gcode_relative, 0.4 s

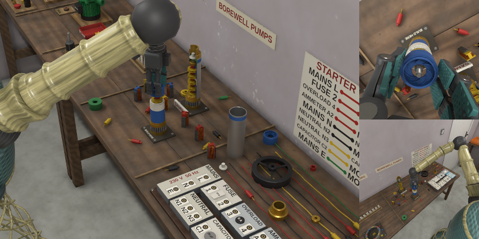R 675 -196 206, 0 0 -100, 87 50 -1, 50. Base. Camera -387 -1409 1248, 56 58 -59, 72 -70 -1

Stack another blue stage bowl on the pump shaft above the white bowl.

G91 G1 X-0.6 Y0.1 Z-19.2 A0.0 B0.0 C0.0 S40.5
